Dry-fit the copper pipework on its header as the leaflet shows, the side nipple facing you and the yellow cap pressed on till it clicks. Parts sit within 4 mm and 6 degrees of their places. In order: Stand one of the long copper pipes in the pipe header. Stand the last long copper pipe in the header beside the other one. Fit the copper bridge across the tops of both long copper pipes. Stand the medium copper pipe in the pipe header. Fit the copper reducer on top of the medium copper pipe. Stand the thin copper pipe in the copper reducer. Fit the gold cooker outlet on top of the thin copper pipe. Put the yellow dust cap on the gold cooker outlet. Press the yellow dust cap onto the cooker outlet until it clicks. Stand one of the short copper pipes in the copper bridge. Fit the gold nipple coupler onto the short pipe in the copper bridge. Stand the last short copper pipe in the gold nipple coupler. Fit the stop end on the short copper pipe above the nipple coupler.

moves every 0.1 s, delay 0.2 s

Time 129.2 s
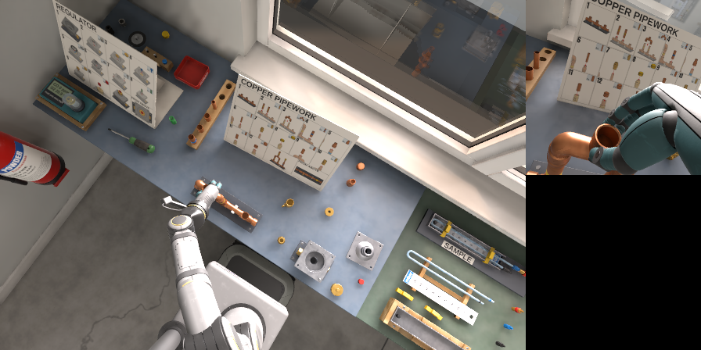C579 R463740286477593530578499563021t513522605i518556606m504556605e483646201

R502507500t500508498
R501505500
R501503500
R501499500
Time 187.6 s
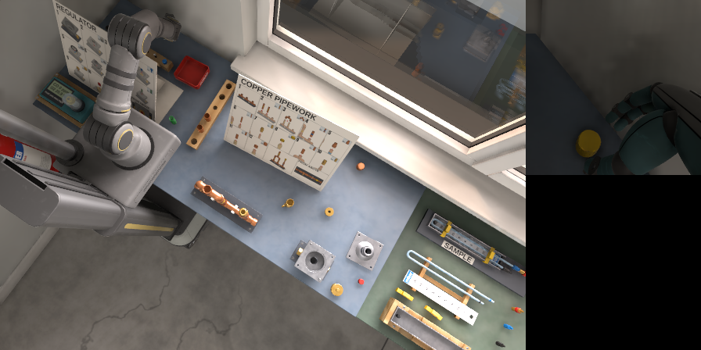C579 R412780453463593504512500599044t513511605i518567605m503568606e422678375

hold
hold
hold
hold
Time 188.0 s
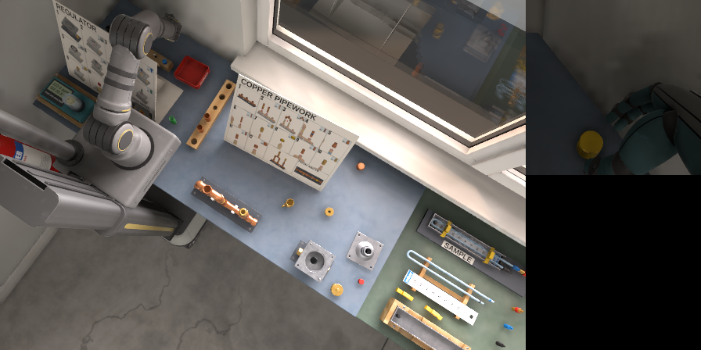C579 R411781453463593504512500599044t513511605i518567605m503568606e422678375

R501499499
hold
hold
R501499500
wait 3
R497505500
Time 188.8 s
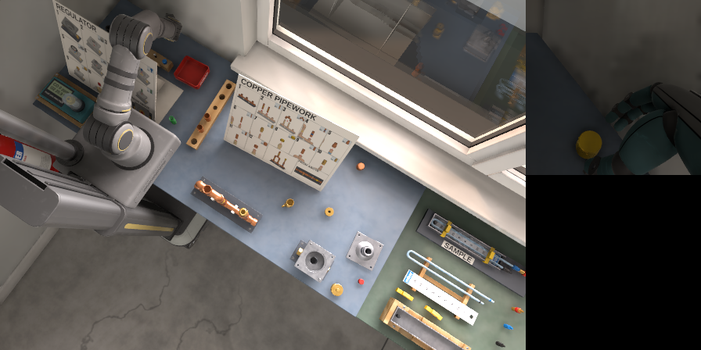C579 R412781453463593504512500599044t513511605i518567605m503568606e422678375

R494511500t500503500i500497500m500496500
R492515500t500505499m500498499
R493514501t500503500m500497500
R495510500t500504500i499498500m500498500
Rt500500501i499500500m500499500
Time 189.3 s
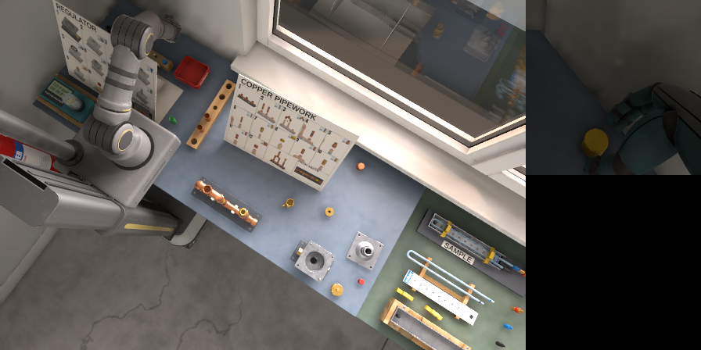C579 R410783453463593504512500599039t513513605i518565605m503566606e422680376

Rt500499500
Rt500502500i500497500m500497500
Rt500506500i500491500m500491500
Rt500511500i500489500m500489500
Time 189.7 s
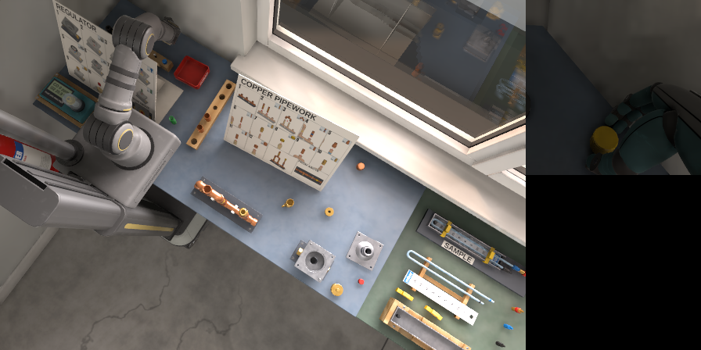C579 R409786453463593504512500599036t513515605i517564605m503564605e422682377

Rt500505499i500498499m500499499
Rt500507498i500497499m500499499
Ri500497499m500498499
Ri500495499
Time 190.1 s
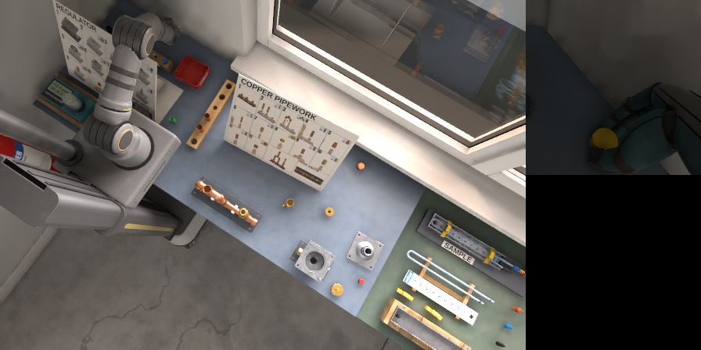C579 R409786453463593504512500599023t513521605i517557606m503556605e422682377

hold
hold
R501490499500502501500
R503479497500505501500
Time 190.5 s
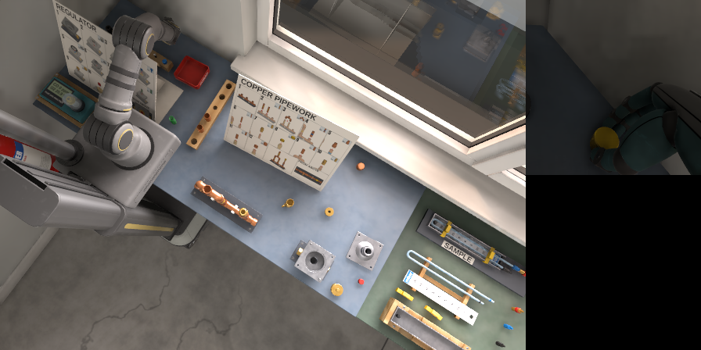C579 R409786453463593504512500599021t512522604i518557605m503557605e422682377

R509465492500511500500
R516455485500517500500
R523449476500521499500
R529447470500523500500t501506499
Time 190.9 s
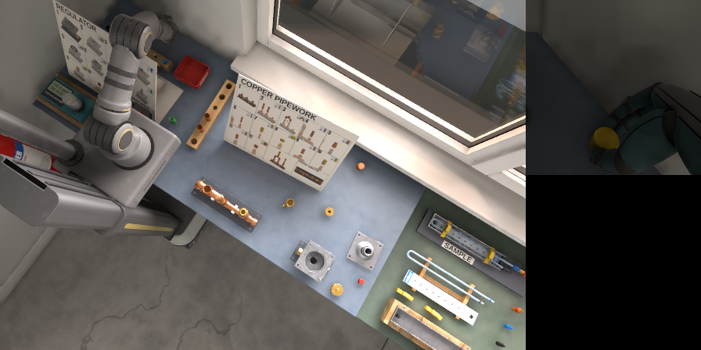C579 R410781452463593506517500599021t512522604i518556605m503556605e422677374

R533447465500524500500
R536449462499525500500
R537452459499526500500
R538454457499526500500
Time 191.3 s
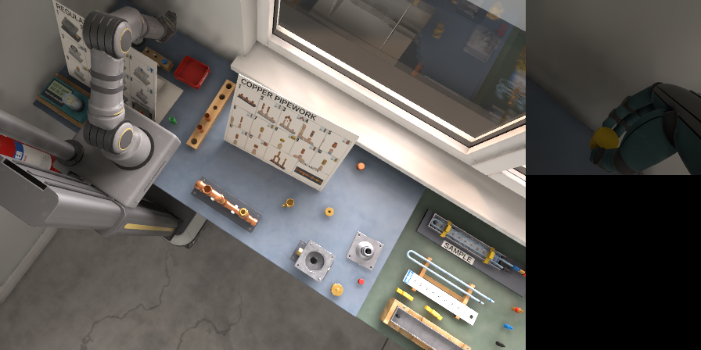C579 R420762443467593517544500590021t513522604i518556605m503556605e413657360

R539456456499525500500
R540458455499525499500
R541460454499525499500
R541461453499525499500
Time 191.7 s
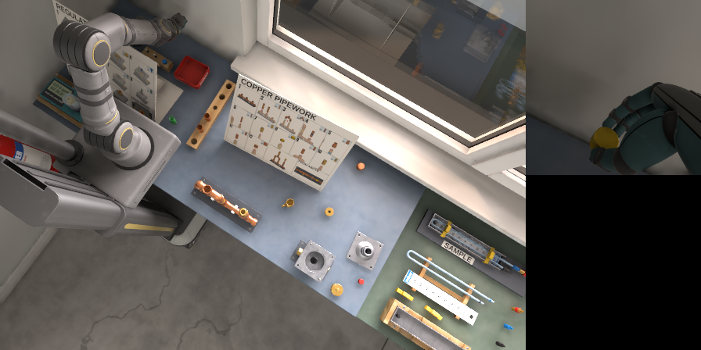C579 R430748431472593524565500576021t513522604i518556605m503556605e409649347

R542464451499525500500
R542466450499525500500e478494458
R541469448499525500500e477497462
R541471447499525500500
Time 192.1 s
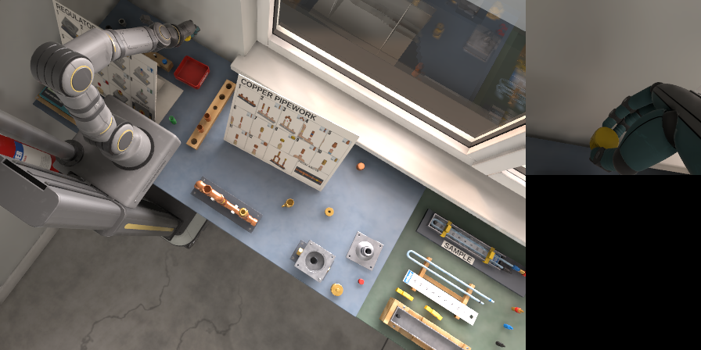C579 R444735416481593531584499554021t513522604i518556605m503556605e404644331

R540474446499525500500
R540476445499525500500
R540480444499525500500
R539482443499526500500
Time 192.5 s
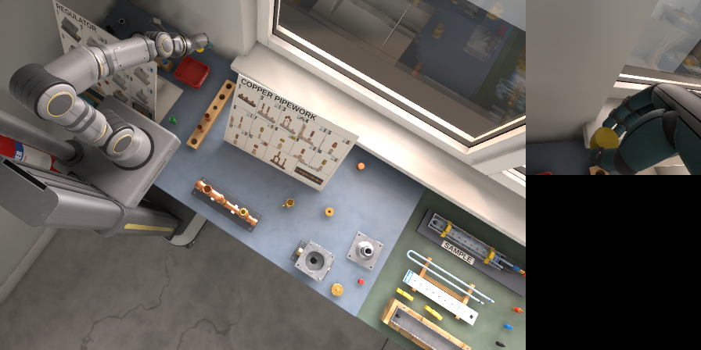C579 R457726398490593535596500529021t513522604i518556605m503556605e396643319

R538486441499526500500
R537488440499526500500
R535491438499525500500
R533494437499525500500
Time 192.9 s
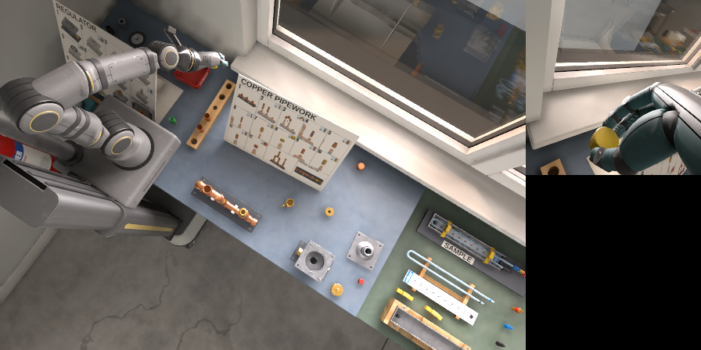C579 R470720380499593536600501500021t513522604i518556605m503556605e391644313

R531496436499525499500
R529498436499526500500
R526500435499526500500
R523502433499526500500
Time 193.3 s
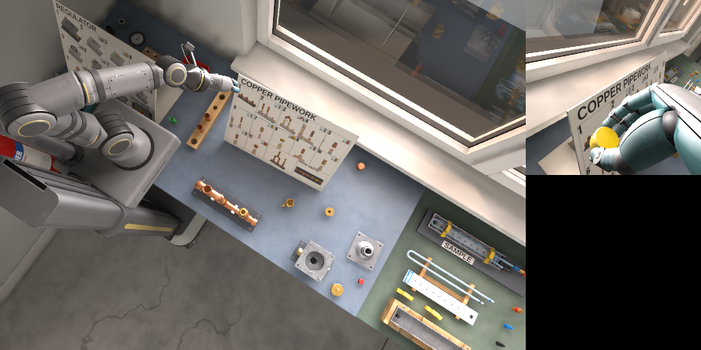C579 R481717359509593534596501472021t513522604i518556605m503556605e388645312

R520503432499525499500
R516504432499525499500
R513505431500525499500
R509506431500526500500
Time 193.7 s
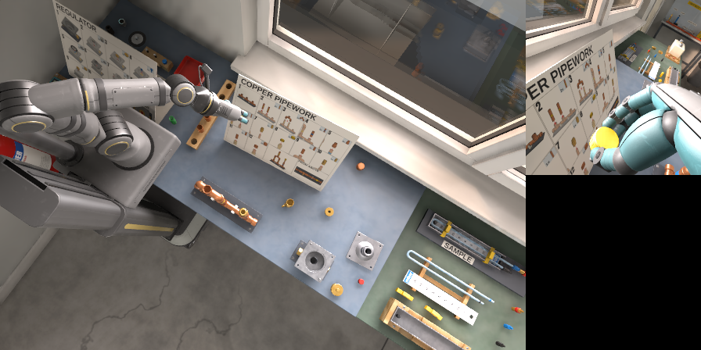C579 R488718337519594530584501446021t513522604i518556605m503556605e387645313

R505506430500526500500
R502506430500526500500
R499507430500525499500
R496507431499525499500
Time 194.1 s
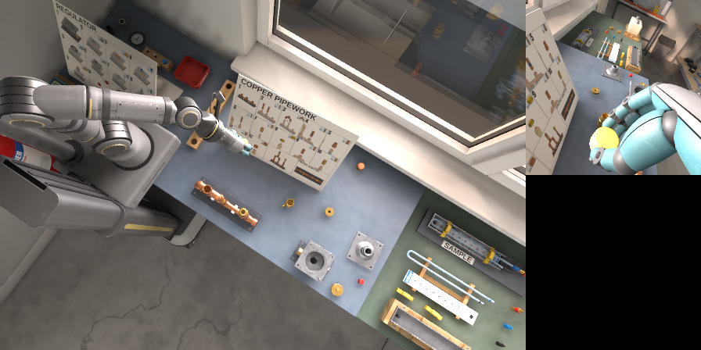C579 R492719314527593524565501424021t513522604i518556605m503556605e389644315

R493507432499525499500
R491507433499525499500
R490507437500524499500
R490507444500523499500
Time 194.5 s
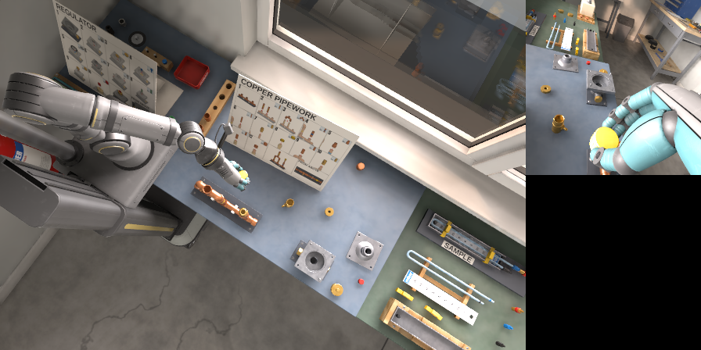C579 R491722291533593515541500409021t513522604i518556605m503556605e393643317

R492506458500519500500
R494504472499514500500
R497502485499508500500
hold
